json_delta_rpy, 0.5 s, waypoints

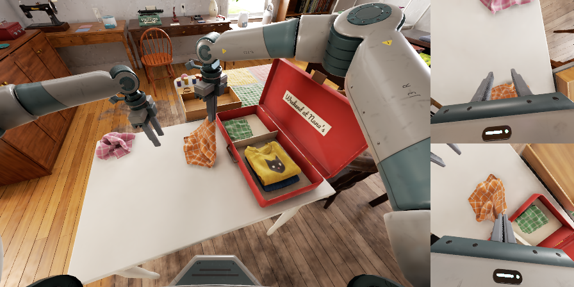R 656 14 160, 0 0 -100, 79 -61 0, 2. L 603 238 94, 0 -14 -99, 100 0 0, 51. Base. Head 0 48. Camera 135 2 586, 67 0 -75, 0 -100 0

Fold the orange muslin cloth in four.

{"right": {"position": {"x": 4.5, "y": -2.2, "z": 6.8}, "rotation": {"roll": 0.1, "pitch": 0.0, "yaw": -2.1}, "grip": 0.00}, "left": {"position": {"x": 1.2, "y": -2.1, "z": -0.7}, "rotation": {"roll": 0.2, "pitch": 0.0, "yaw": 0.0}}, "base": {"forward": -0.1, "left": 0.0, "turn_left": 0.0}}
